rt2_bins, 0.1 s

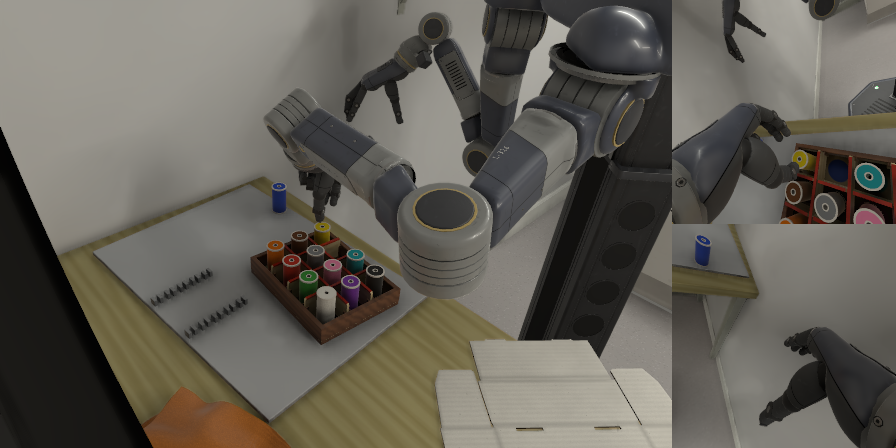R 324 -316 112, 0 0 -100, 100 0 0, 96, tips 15 -12 123, 21 106 124, 4 106 125, -13 107 122, -28 104 102. L 416 78 110, -1 0 -100, 22 98 0, 40, tips 15 -20 124, 23 -74 125, 7 -74 125, -10 -41 65, -21 -39 59. Base. Camera 384 872 627, 1 -82 -57, -100 -5 5

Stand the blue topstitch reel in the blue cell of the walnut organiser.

0 128 128 128 128 128 128 0 128 128 128 128 128 128 128 128 128 128 128 128 128 128 128 139 113 128 128 128 128 150 128 128 128 128 128 128 128 128 128 128 128 128 128 128 128 128 128 128
